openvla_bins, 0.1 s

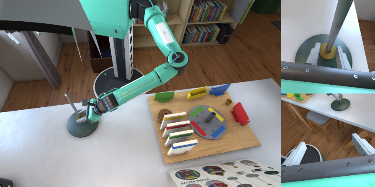R -640 -320 872, 67 73 12, -62 64 -45, 110. L -314 123 794, -83 40 40, -10 -80 59, 37. Base. Camera 790, 3 -59 -80

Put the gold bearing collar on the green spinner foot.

128 128 128 128 128 128 255 127 132 133 128 128 128 0 128 128 128
